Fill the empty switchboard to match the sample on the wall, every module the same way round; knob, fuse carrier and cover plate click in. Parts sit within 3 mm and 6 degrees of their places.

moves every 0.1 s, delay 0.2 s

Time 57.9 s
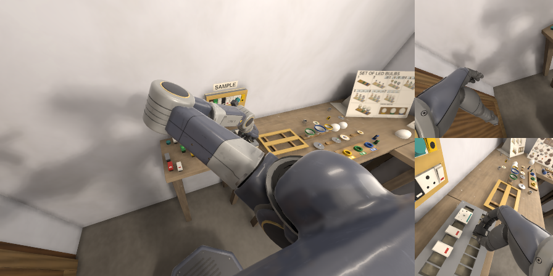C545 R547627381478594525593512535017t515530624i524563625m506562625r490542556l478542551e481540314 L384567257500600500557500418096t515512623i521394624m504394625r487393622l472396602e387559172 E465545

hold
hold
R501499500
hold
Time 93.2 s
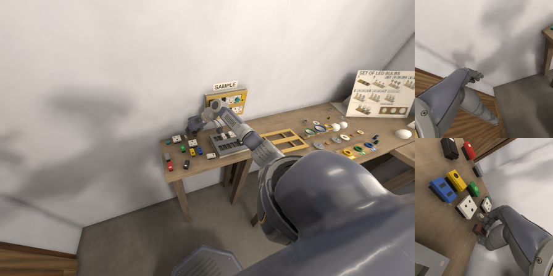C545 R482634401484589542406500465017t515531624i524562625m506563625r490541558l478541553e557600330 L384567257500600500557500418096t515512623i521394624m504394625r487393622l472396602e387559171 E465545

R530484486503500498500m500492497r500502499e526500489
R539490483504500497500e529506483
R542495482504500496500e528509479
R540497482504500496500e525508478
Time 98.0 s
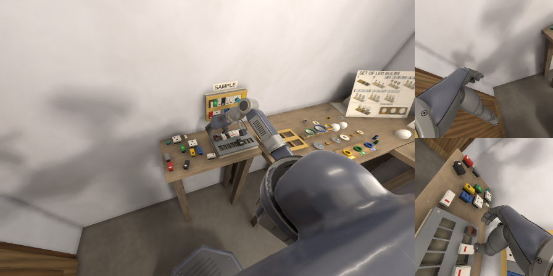C545 R514625388500593536400500500056t515511624i524583625m506582626r490540565l478539559e578605314 L384567257500600500557500418096t515512623i521394624m504394625r487393622l472396602e386559172 E465545

R499496500492526502500
R500496501493526503500
R500496501493526504500
R500496501494526504500
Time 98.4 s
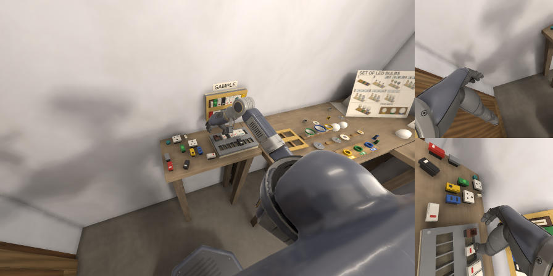C545 R514623388509597524406500535056t515511624i524582625m506582626r490540566l478539559e578605315 L384567257500600500557500418096t515512623i521394624m504394625r487393622l472396602e386559172 E465545

R500496501494525505500
R500496500494525506500e495501503
R501496500495526506500e495501503
R501497500496524505500e494502502
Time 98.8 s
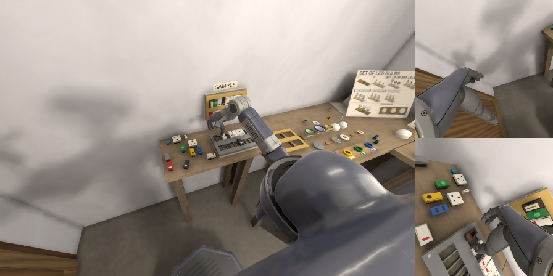C545 R514622389509599509430500572056t515511624i524582625m506582626r490540566l478539559e575606316 L384567257500600500557500418096t515512623i521394624m504394625r487393622l472396602e386559172 E465545

R501498500497521505500
R501502500498516504500
R501507500499512503500
R500509499499507502500
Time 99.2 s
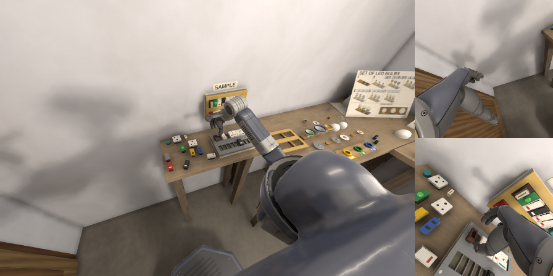C545 R514621389503600502456500590056t515511624i524582625m506582626r490540566l478539559e572607316 L384567257500600500557500418096t515512623i521394624m504394625r487393622l472396602e386559172 E465545

R500509499
R501506499
hold
hold
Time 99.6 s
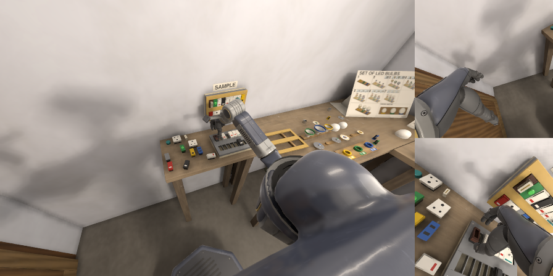C545 R513625389500600500467500594056t515511624i524582625m506582626r490540566l478539559e571610315 L384567257500600500557500418096t515512623i521394624m504394625r487393622l472396602e386559172 E465545

R500502501497500499500
R500504502493500498500
R500504502491500497500
R499504502491500497500
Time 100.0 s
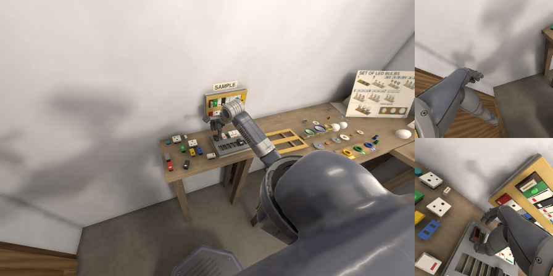C545 R513626389501600496467504594056t515511624i524582625m506582626r490540566l478539559e570610315 L384567257500600500557500418096t515512623i521394624m504394625r487393622l472396602e386559172 E465545

R500506502492500497500
R500507502493500497500
R500508500496500499500
R501510498
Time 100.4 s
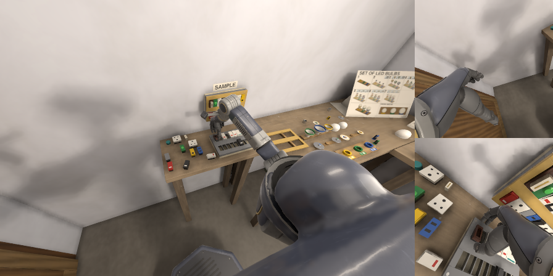C545 R513629390506598483467518593056t515511624i524582625m506582626r490540566l478539559e568605321 L384567257500600500557500418096t515512623i521394624m504394625r487393622l472396602e386559171 E465545

R501510498500500500500e502502498
R501507499
R501503500
Rm500501500
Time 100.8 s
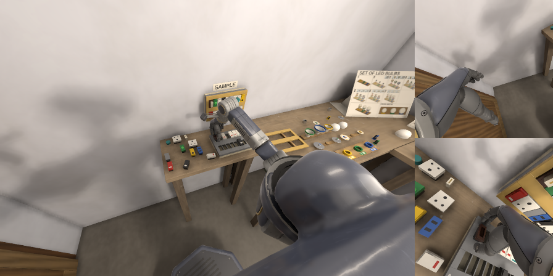C545 R513633389507598481467521592055t515511624i524582625m506581625r490540566l478539559e568605321 L384567257500600500557500418096t515512623i521394624m504394625r487393622l472396602e386559172 E465545

hold
Ri500501500
Rt500504500i500496500m500496500
Rt500505500i500495500m500495500
Rt500505500
Rt500505500i500495500m500495500
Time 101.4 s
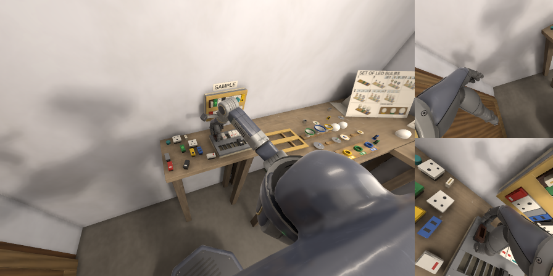C545 R513633390506598481467520592052t515513624i524580625m506579625r490540566l478539559e568605321 L384567257500600500557500418096t515512623i521394624m504394625r487393622l472396602e386559172 E465545

Rt500504500i500495500m500495500
Rt500504500m500495500
Rt500501500i499500500m500499500
Rt500508499i499498500m500497499r500500499l501500499
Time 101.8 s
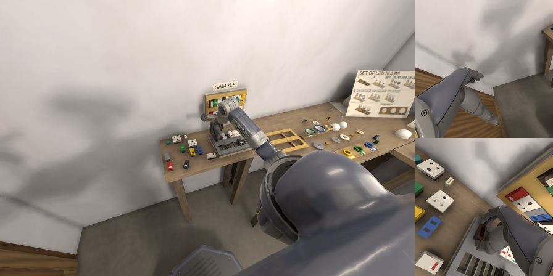C545 R513633390506598481467520592043t515517624i524575625m506574625r490540566l478539559e568605321 L384567257500600500557500418096t515512623i521394624m504394625r487393622l472396602e386559172 E465545

Rt501514497i499495499m500494498r500500497l501500497
Rt501518497i500493499m500492498
Ri500492499r500500497
Rt501517497i499491499m500490498r500500497l501500498
Rl501500498
Rm499490497r500500497l500500498
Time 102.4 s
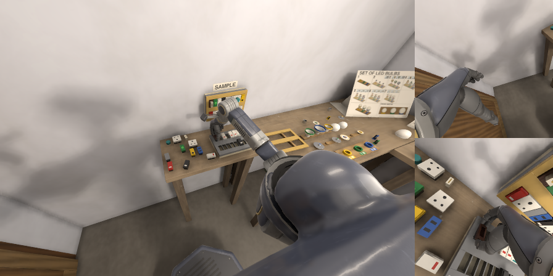C545 R513633390506598481467520592040t515519624i524574625m507574625r490540563l479539556e568605321 L384567257500600500557500418096t515512623i521394624m504394625r487393622l472396602e386559172 E465545

Rr500500497l500500498
R501500499
R501496499r500501498l500501498
R501492500
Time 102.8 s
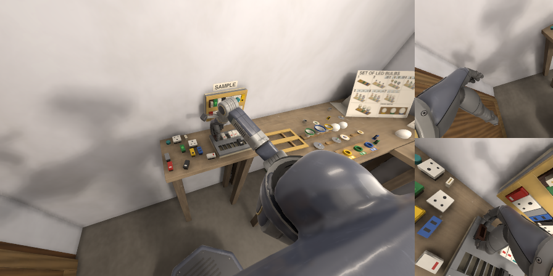C545 R513633390506598481467520592040t515519624i523574625m506573625r490540560l479539554e568605321 L384567257500600500557500418096t515512623i521394624m504394625r487393622l472396602e386559172 E465545

R501491500504500501500
R501493498509500503500i500492498r499501499l500501499
R501497496510501503500
R501499496510501503500
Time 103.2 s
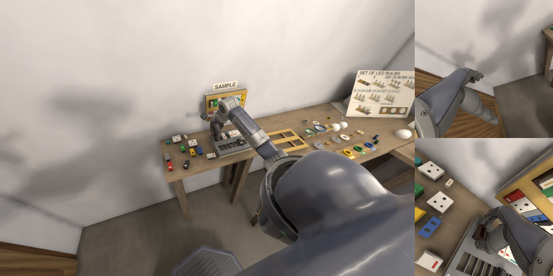C545 R513631390506598483467518593040t515519624i523573625m506573625r490541557l479540552e568605321 L384567257500600500557500418096t515512623i521394624m504394625r487393622l472396602e387559171 E465545

R501499497511500504500m500492498r500501499l500501499
R501499497511500504500
R501499496509500503500
R501499497508500502500
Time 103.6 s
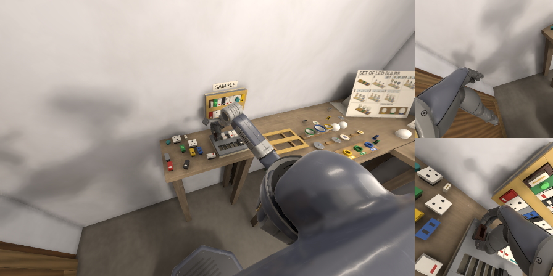C545 R513630389501600499467501595039t515519624i524573625m506573625r490542557l478541551e570612313 L384567257500600500557500418096t515512623i521394624m504394625r487393622l472396602e386559172 E465545

R501499498
R501499499501500501500
hold
hold
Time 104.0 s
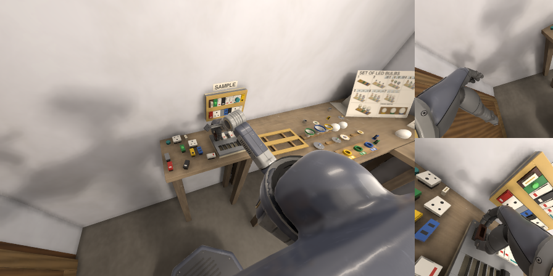C545 R514630389497599510468489594040t515519624i524573625m506573625r490542556l478542551e570616307 L384567257500600500557500418096t515512623i521394624m504394625r487393622l472396602e386559172 E465545

hold
R503501499504500508500
R504501499507500514500
R503501499505500510500
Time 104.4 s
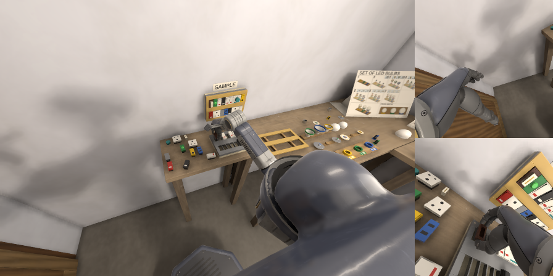C545 R514630389497599510468489594040t515519624i524573625m506573625r490542556l478542551e570616307 L384567257500600500557500418096t515512623i521394624m504394625r487393622l472396602e386559172 E465545

R501502499
R500503500e502499499
R500503500
R502501500
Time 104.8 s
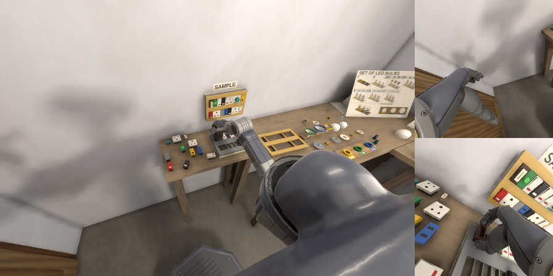C545 R514631389483597517470479593040t515519624i524573625m506573625r490542556l478542551e569622298 L384567257500600500557500418096t515512623i521394624m504394625r487393622l472396602e386559172 E465545

R504500499
R504500498
R501500497499500499500
R499501498499500495500
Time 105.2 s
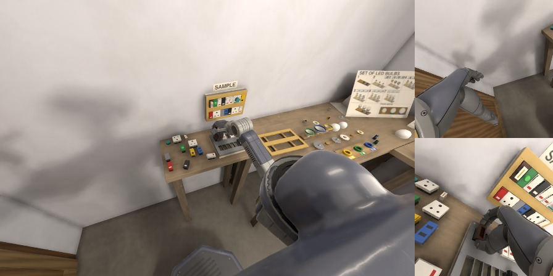C545 R515631389483597517470479593040t515519624i524573625m506573625r490542556l478542551e570622298 L384567257500600500557500418096t515512623i521394624m504394625r487393622l472396602e386559172 E465545

R497502500499500492500
R496503500498500491500
R497502500498500492500
R499501500499500495500
